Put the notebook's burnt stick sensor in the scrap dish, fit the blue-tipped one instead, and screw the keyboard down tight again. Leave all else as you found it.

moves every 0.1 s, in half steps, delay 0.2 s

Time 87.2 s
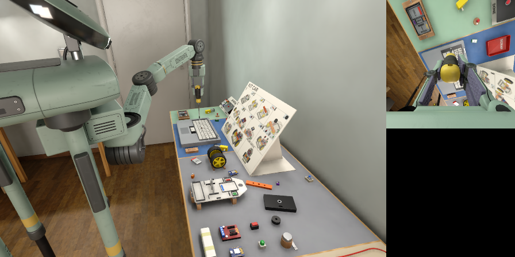C526 R500590552500600500596500473031e440561492

R503498501500618500500
R502500499500618500500
R502500499500622500500
R502500499500622500500
R504500498500618500500
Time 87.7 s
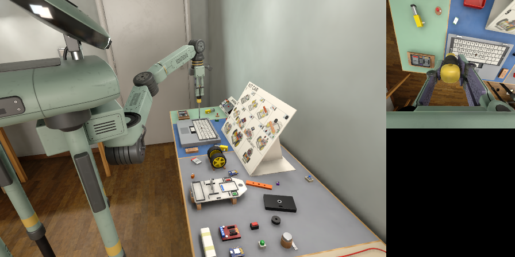C526 R501590552500600500518500402031e441562492

R503500496500620500500
R501498497500620500500
R499498498500622500500
R499500498500618500500
R499502498500612500500
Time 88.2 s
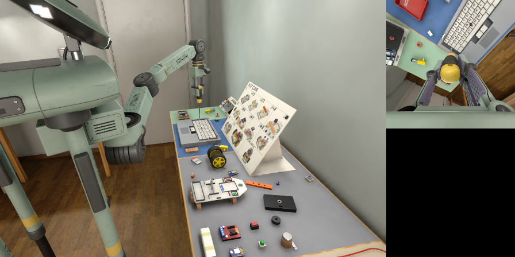C526 R501590552500600500420500440031e441563493

R499508498500570500500
R499514498500522500500
R500510500500468500500
R501504502500428500500
R502502504500400500500e505506502
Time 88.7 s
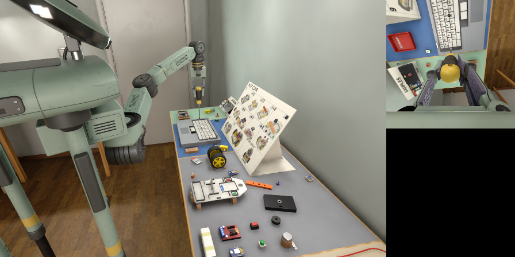C526 R501592552500600500400500496031e440564493

R502502504500388500500
R499502503500382500500
R499502503500384500500
R499502503500382500500
R499502503500384500500
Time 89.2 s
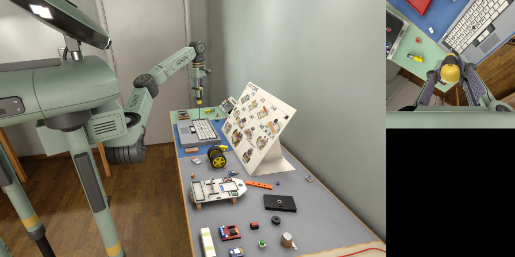C526 R501592552500600500446500416031e441564493

R498502501500382500500
R496502502500382500500
R498502501500382500500
R498502501500380500500
R497502499500380500500
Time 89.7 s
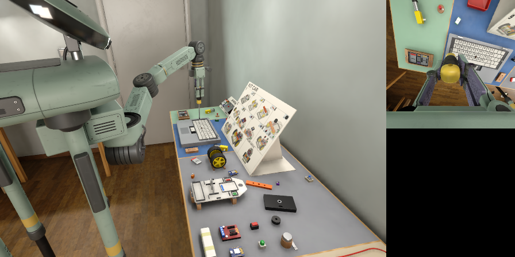C526 R500592553500600500547500412031e441563493

R497502499500382500500
R499502498501384502500
R499502498501382502500
R499502498501382502500
R499502498500382500500
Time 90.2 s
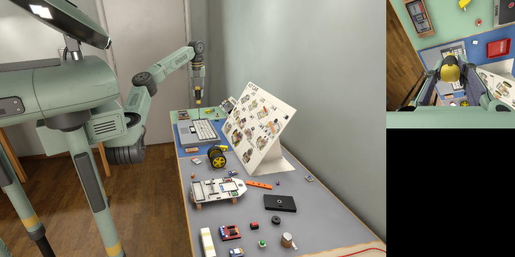C526 R500592552500600500600500500031e440562493

R499502498500384500500
R501502497501382502500
R501502497501384502500
R502502499501386502500
R500502500500402500500
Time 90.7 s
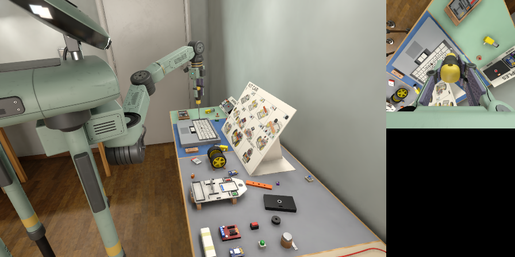C526 R500592551500600500547500588031e438560492

R500502500500426500500e499506503
R500502500500460500500
hold
hold
hold
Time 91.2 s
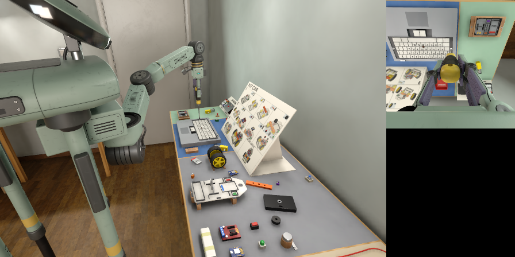C526 R500592551501600500483500599031e438560492

R500494500
R500488500501508502500
R500488500501550502500
R500494500500594500500
R499500503500618500500
R499500503500620500500
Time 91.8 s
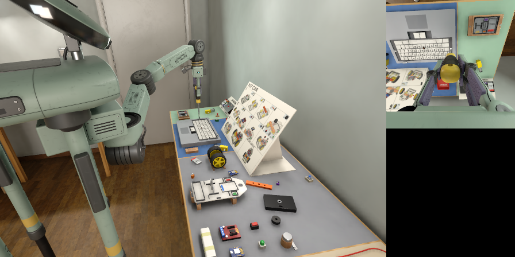C526 R500590551500600500497500600031e439559492

R499498503500618500500
R499498503500618500500
R499500503501622502500
R501500502501622502500
R503498501500622500500
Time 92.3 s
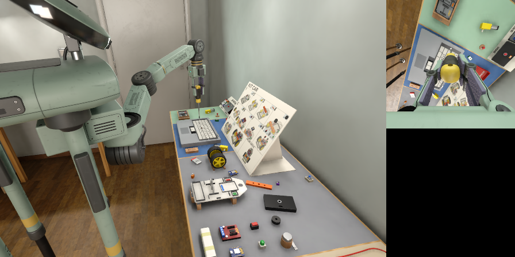C526 R500590552500600500587500549031e440561492

R503498501500622500500
R501500502500622500500
R501500502500620500500
R503500501500620500500
R503500501500620500500
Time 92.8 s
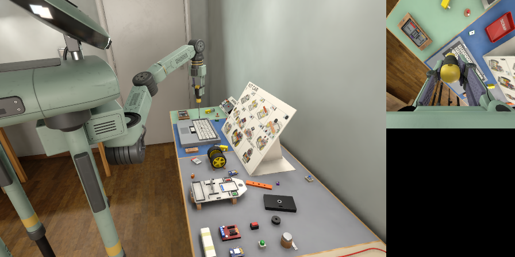C526 R500590552500600500582500443031e441562493

R503500501500622500500
R502500499500622500500
R503500496500618500500
R501498497500622500500
R501498497501620502500
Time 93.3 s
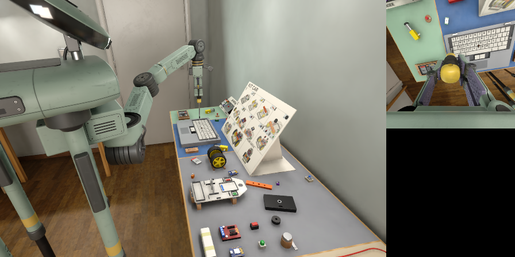C526 R501590552500600500486500401031e441563493

R501500497501620502500
R501500497500622500500
R499500498498612501500
R499508498498568501500
R502514499500520500500
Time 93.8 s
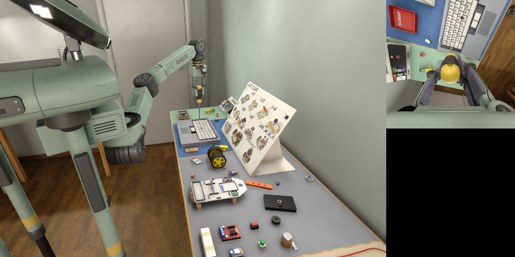C526 R501590552500600500405500470031e441563493

R501512502500468500500
R499504503500428500500
R499502503500400500500
R499502503500388500500
R499502503500384500500
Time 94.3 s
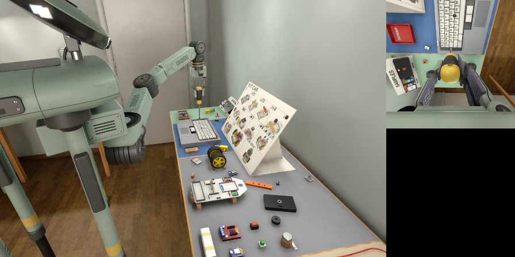C526 R501592552500600500403500474031e441564493

R499502503500382500500
R499502503500384500500
R498502501500382500500
R498502501500384500500e496504502
R498502501500382500500
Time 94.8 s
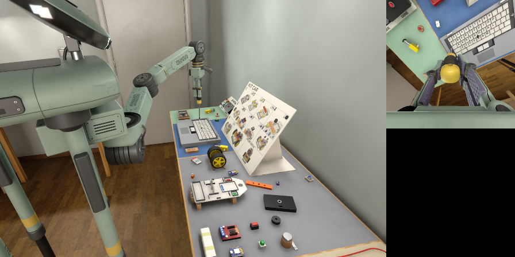C526 R501592552500600500475500403031e441563493

R498502501500384500500
R497502499500384500500
R497502499500386500500
R497502499500384500500
R497502499500382500500
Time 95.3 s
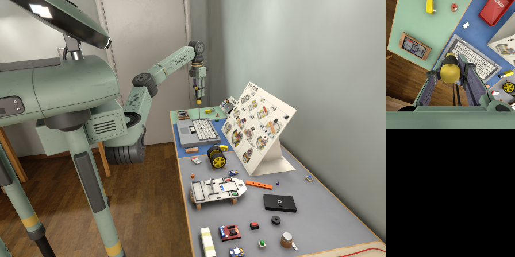C526 R500592552500600500574500432031e440563493

R499502498500384500500
R501502497500384500500
R501502497500382500500
R499502498500382500500
R500502500500384500500
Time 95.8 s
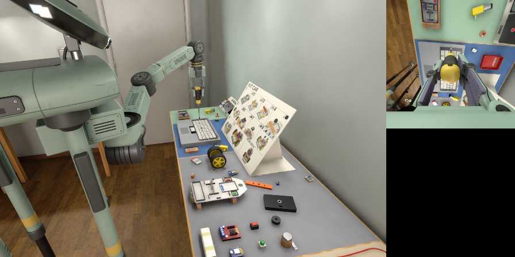C526 R500592552500600500595500533031e439561493

R502502499498382501500
R502502499500388500500
R502502499500406500500
R502502499500430500500
R502502499500460500500
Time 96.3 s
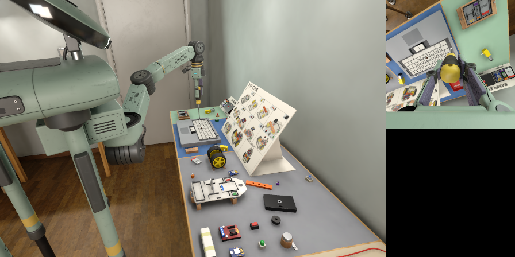C526 R500592551500600500516500599031e438559492

R500502500500486500500
hold
hold
R500490500500506500500
R501476497500512500500
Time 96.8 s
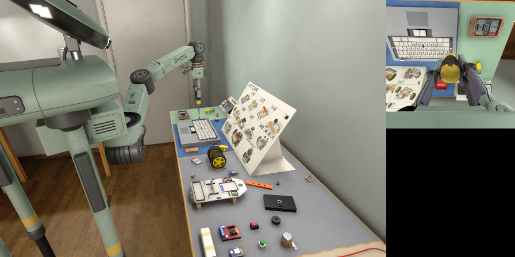C526 R500592551500600500483500598031e438559492

R505454481503516501500
R511444457506520499500e483476489
R517456420511530496500e444480490
R522476392513540495500
R526486374515546494500
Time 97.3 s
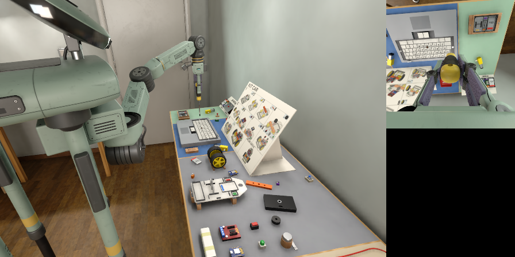C526 R501584547501600502494498600031e438555490

R527488371513546495500
R527488371514548497500e462500493
R528490373512550498500e479508500
R529492374512550498500e491504500
R529492374513550499500e504502503
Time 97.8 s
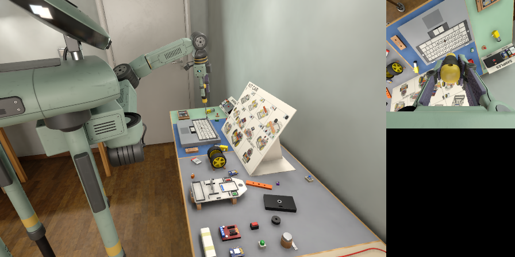C526 R508579515509598516533482593031e421552487

R531492371513554502500e523504508
R531494373514554504500e533500507
R531496373514554504500
R529496374514552504500
R528498373512554505500
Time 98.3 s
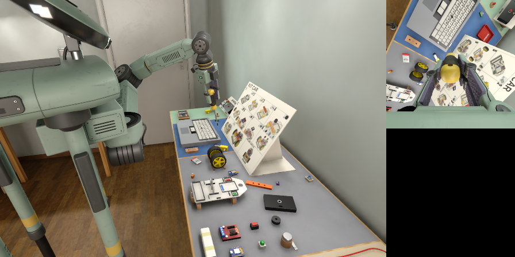C526 R516577482517596523571472564031e423552487

R529500370512556505500
R528502373512554505500e573478487
R528502373513554507500e588482486
R532504372514554508500e615496485
R538506374516552507500e620494473
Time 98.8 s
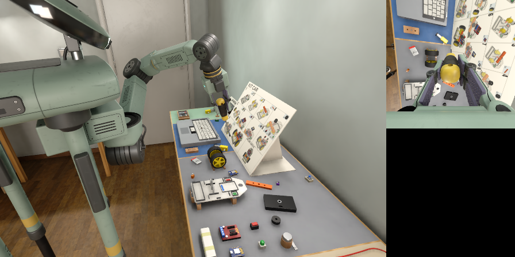C526 R523577448525594525593470519031e438546485

R545510379516552507500e630502462
R548512384516550507500e626502451
R559518399514548508500e608496443
R571522413516546507500e605510442
R580528442516540507500e599534452
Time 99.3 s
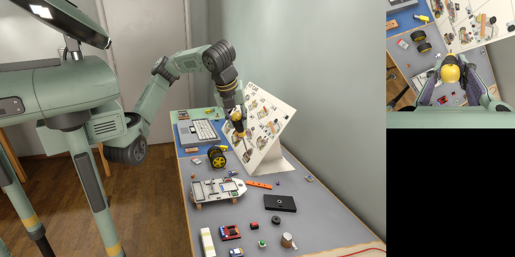C526 R533579415530592525593478470031e470544476

R591534466516538509500e583536456
R601540488516534509500
R599544502517530506500
R574548514512522505500
R547552520505514502500
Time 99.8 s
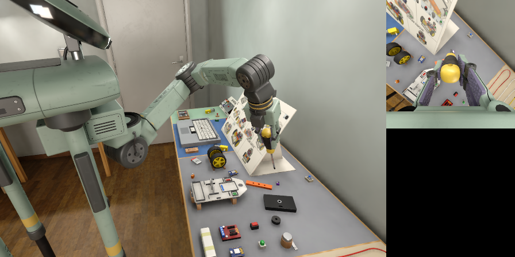C526 R555588401530591528576494435031e494550461

R524550519
R509542513502500499500
R500528500500494500500
R497518490500488500500
R498512485500484500500
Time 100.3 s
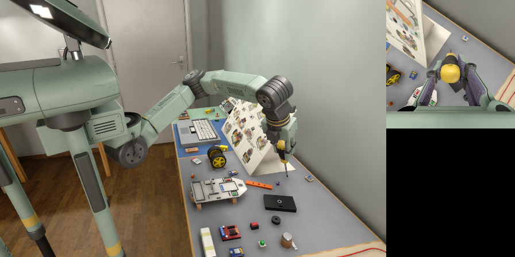C526 R567600404532590530568500427031e499555461

R498512480499482503500
R500514479496480505500
R501518477495478503500
R503520473496474502500
R509522470496472502500
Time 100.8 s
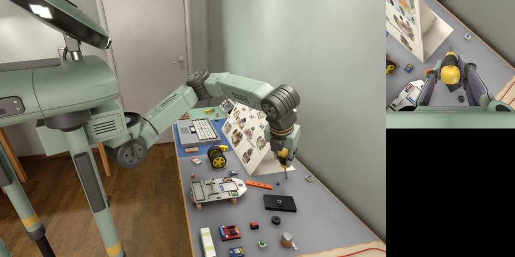C526 R566603399527590535578500437031e503555455

R514526467496468502500
R519528464496466502500
R524532461496464502500e533512443
R530534463496462500500
R536534466495460498500
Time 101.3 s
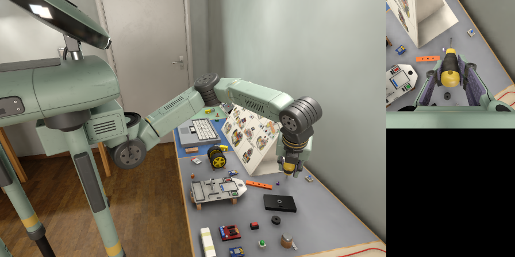C526 R569609391516590540592501461032e511557443

R540536469495460498500
R543536474497460499500
R546538479497462499500
R547536486496464497500
R545536491496466497500e516528446
